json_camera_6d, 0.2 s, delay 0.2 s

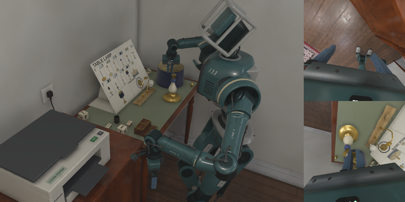R 118 -201 2056, -5 69 72, -100 0 -6, 11. L 0 328 1361, -4 85 53, -13 -53 84, 110. Base. Camera 1885, 4 -84 -54
{"right": {"position": [0.118, -0.201, 2.056], "rotation": [0.042, 0.726, -0.687, -0.998, -0.001, -0.063], "gripper": 0.011}, "left": {"position": [0.000, 0.328, 1.361], "rotation": [-0.990, 0.041, -0.133, -0.134, -0.530, 0.837], "gripper": 0.110}, "base": [0.000, 0.000, 0.000]}

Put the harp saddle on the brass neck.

{"right": {"position": [0.127, -0.196, 2.064], "rotation": [0.057, 0.728, -0.683, -0.997, 0.009, -0.074], "gripper": 0.000}, "left": {"position": [-0.001, 0.328, 1.361], "rotation": [-0.990, 0.041, -0.133, -0.134, -0.530, 0.837], "gripper": 0.110}, "base": [0.000, 0.000, 0.000]}
